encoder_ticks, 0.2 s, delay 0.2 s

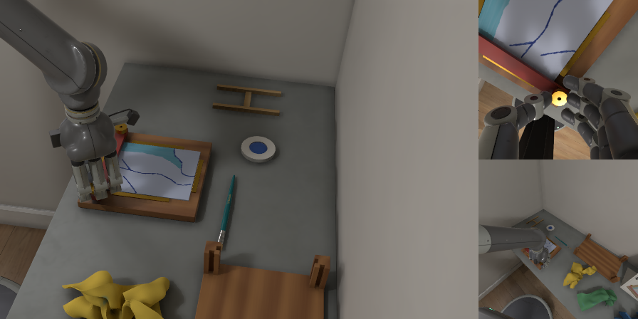R joints -49 20 -61 123 9 57 40, 481 -38 65, 1 0 -100, 14 -99 0, 22, tips 0 -22 175, 30 16 177, 0 24 179, -30 16 177. Torso joints 630. Base. Camera 474 -864 905, 26 67 -69, 95 -30 6
1488,2281,1348,3452,2150,2695,2502,22,0,-22,175,30,16,177,0,24,179,-30,16,177,630,0,0,2048

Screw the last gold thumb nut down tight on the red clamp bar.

1387,2390,1196,3452,2270,2764,2962,7,0,-17,174,30,15,177,0,15,176,-30,16,177,630,0,0,2048
